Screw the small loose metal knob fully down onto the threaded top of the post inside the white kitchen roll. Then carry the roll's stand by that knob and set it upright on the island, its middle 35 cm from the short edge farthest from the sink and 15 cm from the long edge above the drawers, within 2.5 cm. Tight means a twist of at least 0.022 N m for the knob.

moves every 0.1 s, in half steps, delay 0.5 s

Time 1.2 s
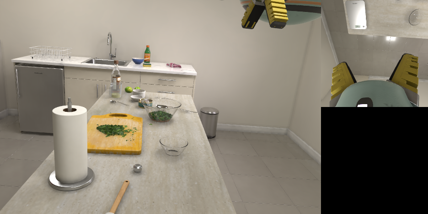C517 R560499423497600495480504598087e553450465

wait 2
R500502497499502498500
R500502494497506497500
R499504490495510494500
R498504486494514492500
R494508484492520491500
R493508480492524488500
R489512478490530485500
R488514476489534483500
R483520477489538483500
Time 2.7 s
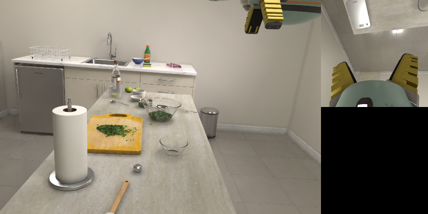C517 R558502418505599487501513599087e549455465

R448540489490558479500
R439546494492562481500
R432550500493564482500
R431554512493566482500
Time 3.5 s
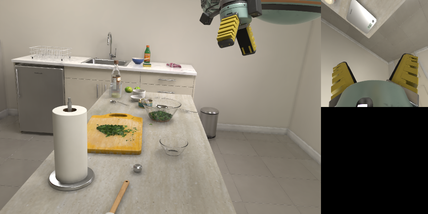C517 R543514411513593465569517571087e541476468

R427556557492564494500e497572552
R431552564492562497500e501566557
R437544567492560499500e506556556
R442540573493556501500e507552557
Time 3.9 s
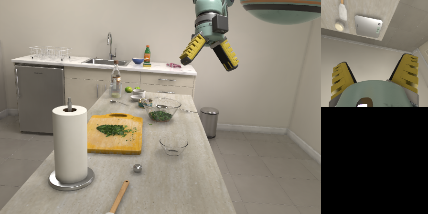C517 R528525415504590456595510530087e539491475

R447532574491552502500e508546559
R453526574491548505500e508542559
R460516571490542506500e511536556
R466512568490538506500e513532555
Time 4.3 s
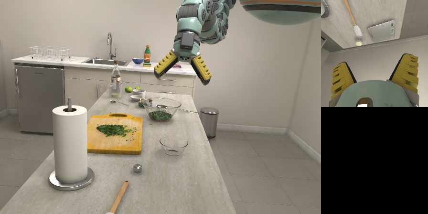C517 R513536427487587452599506485087e539505486

R472506563488534508500e513526552
R477502556488530508500e510522549
R486500551490526506500e511520543
R488498544491522508500e510516539
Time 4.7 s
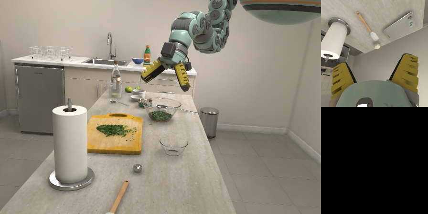C517 R503543442469584455586505449087e540514497

R493494538492518506500e509512535
R493494532492514506500e508508530
R495494525493512504500e507506523
R497496521494508502500e506504519
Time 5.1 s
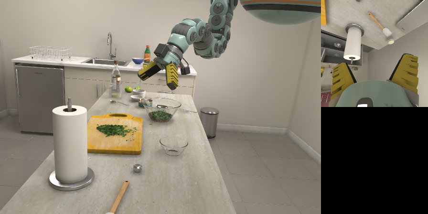C517 R497544455454578457571503430087e543520508

R498496513497506503500e503504513
R498496507497504503500
hold
R500500500500500500500
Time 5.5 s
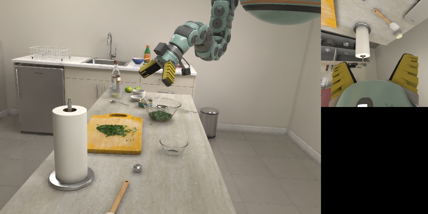C517 R495543463445573459561501421087e545523516

hold
hold
hold
R500504500
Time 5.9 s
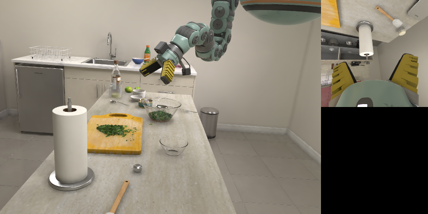C517 R495543466442571460557500418087e546524519

R500512500e500512500
R500524500e500524500
R500534500e500534500
R500540500e501540502
R500548500e501546502
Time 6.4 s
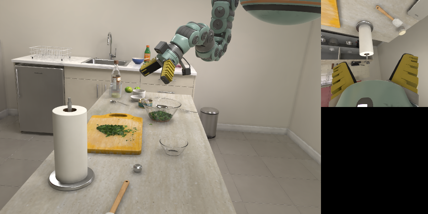C517 R495543466442571460557500418087e546524519

R500554500e503550503
R500552500e501548502
R501546502e501546502
R500546500e501546502
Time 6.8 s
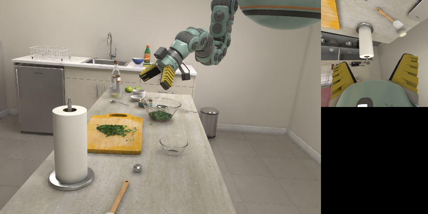C517 R495548466442571460557500418087e546528519

R500544500e500544500
R500544500e500544500
R500544500e500544500
R500544500e500544500
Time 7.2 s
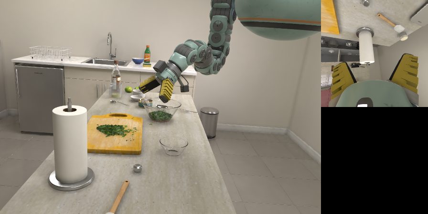C517 R495559466442571460557500418087e546537519

R500540500e500542500
R500542500e500542500
R500542500e500542500
R500542500e500542500
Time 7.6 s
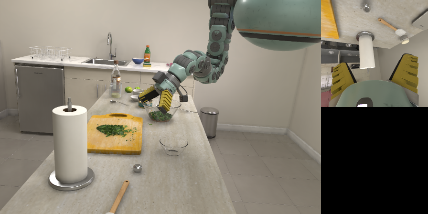C517 R495568466442571460557500418087e546546519

R500542500e500542500
R500542500e500542500
R500542500e500542500
R500542500e500542500
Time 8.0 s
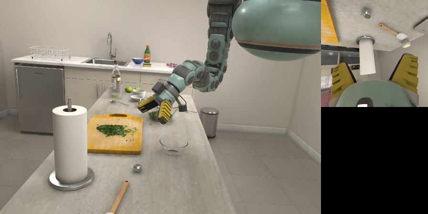C517 R495577466442571460557500418087e546555519

R500542500e500542500
R500538500e500542500
R500542500e500544500
R500546500e500546500
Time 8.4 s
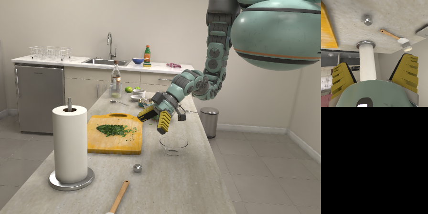C517 R495585466442571460557500418087e546564519

R500546500e500546500
R500540500e500544500
R500532500e497540500
R500524500e497530500
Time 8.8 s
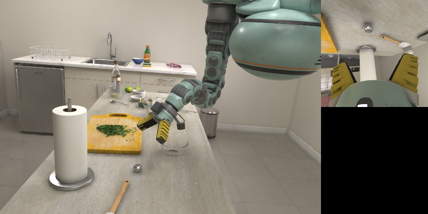C517 R495594466442571460557500418087e546573519

R500514500e499516498
hold
hold
hold
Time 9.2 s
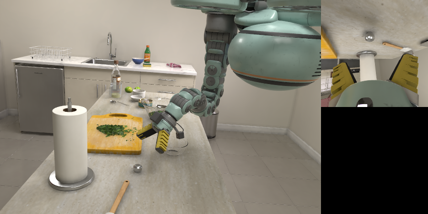C517 R495603466442571460557500418087e546582519

hold
hold
hold
hold
hold
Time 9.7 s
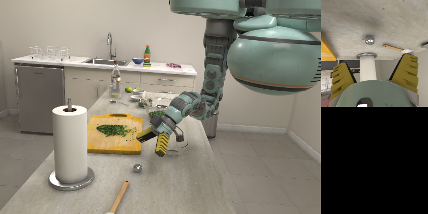C517 R495605466442571460557500418087e546586519

R500500500
hold
R496506498500500500469
R492518497
R485530495
R480538496
R478544493
R479548491
R482544492
R486538496
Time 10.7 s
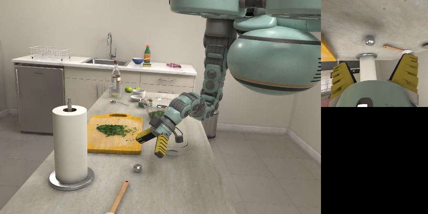C517 R494606466442571460557500418087e545586519

R492526497
R496518498
R497508497
hold
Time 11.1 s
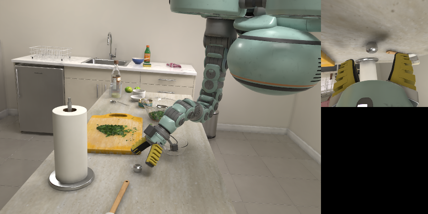C517 R490615464442571460557500418069e544589518

hold
hold
R496506498500500500489
R493508498500500500460
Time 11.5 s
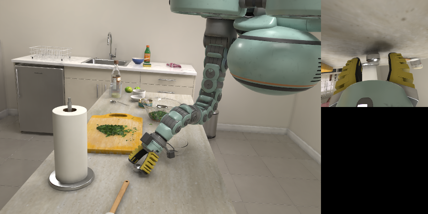C517 R488621464442571460557500418057e543590517

R494506500500500500460
R497502500500500500460
R500502500500500500460
R500500500500500500460
R501500502500500500461
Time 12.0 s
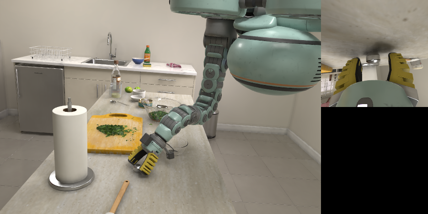C517 R487622463442571460557500418057e542590517

R500500500
hold
R500500500
R500490500
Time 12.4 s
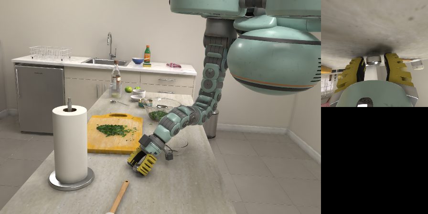C517 R486622463442571460557500418039e542590517

R497474500500498500500
R492450499
R486432499
R476414497
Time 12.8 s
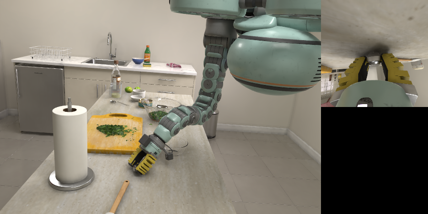C517 R486622463442571460557500418028e542590517

R466402497500498500500
R456390498
R451392498
R445388494
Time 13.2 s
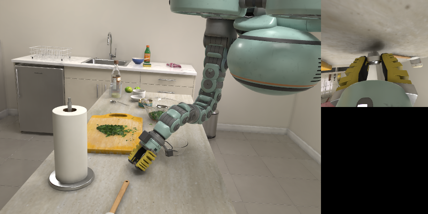C517 R486617463442571459558500418028e541589517

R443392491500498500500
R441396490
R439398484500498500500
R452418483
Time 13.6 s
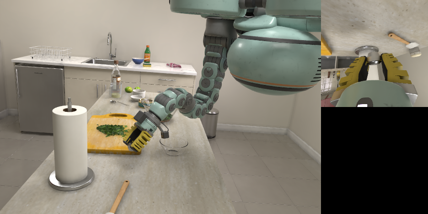C517 R480598463443571459559500419028e534581513

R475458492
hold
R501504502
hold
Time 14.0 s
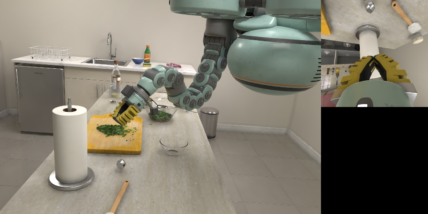C517 R469577462443571458559500419000e520567506

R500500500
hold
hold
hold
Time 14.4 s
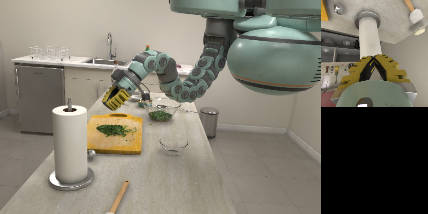C517 R462566460443571458560500420000e513558502

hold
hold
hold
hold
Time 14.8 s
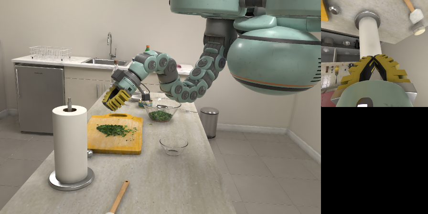C517 R462566460443571458560500420000e514558503

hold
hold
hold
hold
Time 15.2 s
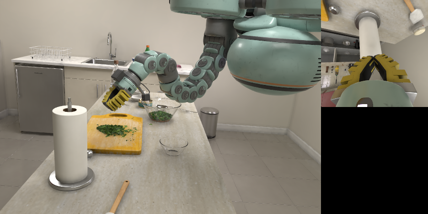C517 R462566460443571458560500420000e514558503

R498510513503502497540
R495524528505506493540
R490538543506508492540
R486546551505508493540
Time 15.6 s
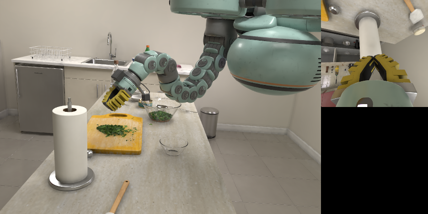C517 R462566460443571458560500420000e514558503

R483556560505508493540
R481564564503510492540
R481570564505508490540
R479570562506508492540
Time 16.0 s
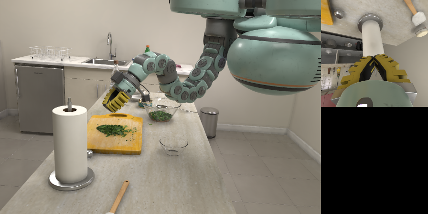C517 R462569464444573461557500418000e513559504

R480572559505508493540
R481570555505508493540
R485562547503508492534
R486550536503508492500
